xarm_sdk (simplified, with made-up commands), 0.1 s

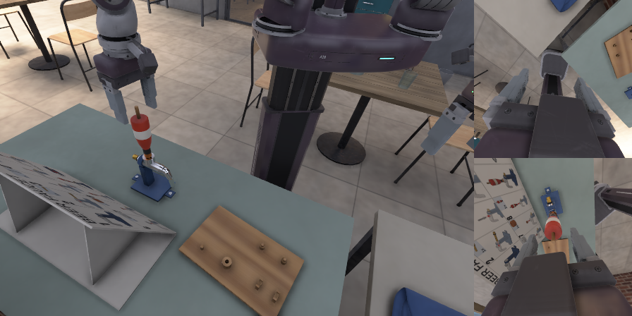R 212 -525 272, 1 0 -100, -75 66 -1, 68. L 406 83 309, 0 0 -100, 0 -100 0, 94. Base. Camera 689 -393 583, -70 15 -70, 14 99 7
right.set_servo_cartesian([212.2, -525.0, 271.5, -179.5, 0.1, -131.4])
right.set_gripper_position(614)
left.set_servo_cartesian([405.6, 83.5, 309.3, -179.9, 0.1, 0.0])
left.set_gripper_position(850)
base.move(0.0, 0.0, 0.0)

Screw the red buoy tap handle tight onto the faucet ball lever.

right.set_servo_cartesian([212.6, -525.4, 296.5, -179.7, 0.2, -131.4])
left.set_servo_cartesian([405.8, 83.4, 309.3, -180.0, 0.2, 0.0])
base.move(-0.2, 0.0, 0.0)
